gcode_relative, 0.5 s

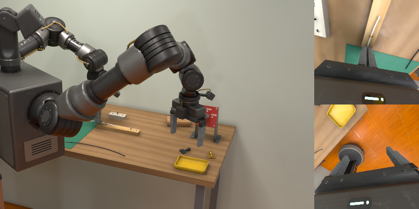R 438 -436 216, 0 0 -100, 0 -100 0, 110. L 518 163 37, -1 1 -100, -86 -51 0, 3. Base. Camera -545 -1274 860, 65 65 -38, 72 -69 5

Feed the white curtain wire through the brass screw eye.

T2 G91 G1 X10.9 Y-21.0 Z-0.5 A-0.2 B-0.3 C0.1 S27.6
